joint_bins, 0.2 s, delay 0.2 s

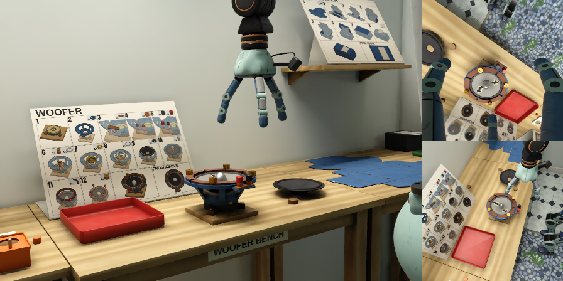R joints -17 8 118 -3 47 -71, 373 117 238, 0 0 -100, 0 100 0, 142, tips 0 -82 147, 71 41 147, -71 41 147. Torso joints 280. Base. Camera -349 746 321, 81 -57 -14, -58 -82 -3

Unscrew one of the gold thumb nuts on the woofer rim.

132 134 128 128 121 206 216 128 130 128 124 126 128 131 126 128 128 128 128 128
